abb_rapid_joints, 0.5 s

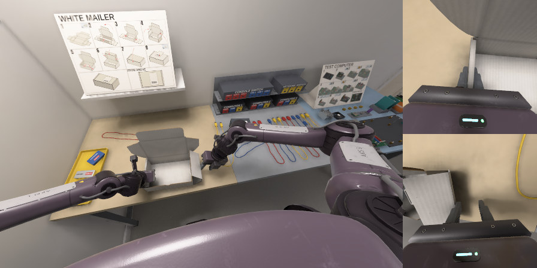R joints 62 52 -90 108 -54 -11 143, 403 -106 48, 4 38 -93, -8 -92 -38, 41. L joints 64 58 -109 114 -20 -48 112, 453 188 22, 55 -5 -83, -9 -100 0, 9. Torso joints 833. Base. Camera 127 -18 687, 61 -14 -78, -22 -98 0
T_ROB_R: MoveAbsJ [62.0,51.5,-90.0,108.3,-54.5,-10.7,142.7], vmax, fine, tool0;
T_ROB_R: g_MoveTo 41.3;
T_ROB_L: MoveAbsJ [64.1,57.9,-109.4,114.5,-19.9,-48.1,111.9], vmax, fine, tool0;
T_ROB_L: g_MoveTo 9.5;
Set_torso [832.5];
Set_base [0.0,0.0,0.0];

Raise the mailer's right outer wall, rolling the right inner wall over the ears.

T_ROB_R: MoveAbsJ [59.0,54.1,-88.5,111.4,-43.9,-12.5,136.3], vmax, fine, tool0;
T_ROB_R: g_MoveTo 41.6;
T_ROB_L: MoveAbsJ [63.3,57.4,-111.6,113.5,-13.9,-48.6,108.4], vmax, fine, tool0;
T_ROB_L: g_MoveTo 8.3;
